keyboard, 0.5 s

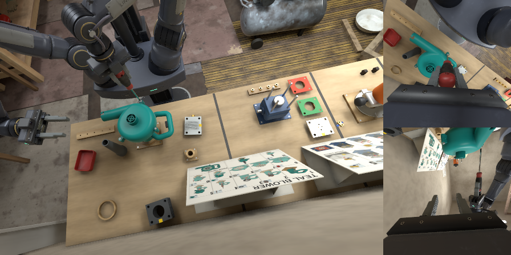R -488 552 222, 100 7 1, -1 1 100, 45. L -293 537 387, 0 100 0, 76 0 65, 32. Base. Camera 888, -10 93 34, 99 10 0

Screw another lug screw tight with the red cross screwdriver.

L> d2 s2 q63 x10
